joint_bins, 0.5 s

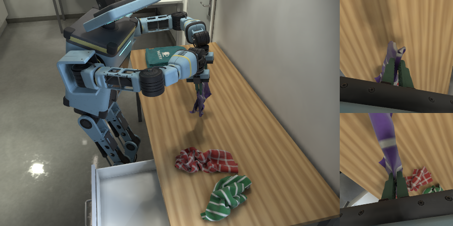R joints 113 15 -95 84 90 -85 -20, 523 -31 1056, 15 0 -99, 99 0 15, 5. L joints 108 32 -88 95 -94 90 -28, 523 147 1061, 14 0 -99, 99 -1 14, 10. Torso joints 486. Base. Camera 636 -1214 1893, -17 75 -64, 97 22 0

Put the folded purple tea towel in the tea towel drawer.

128 129 128 129 128 128 129 10 128 128 128 129 128 128 129 12 128 146 107 79
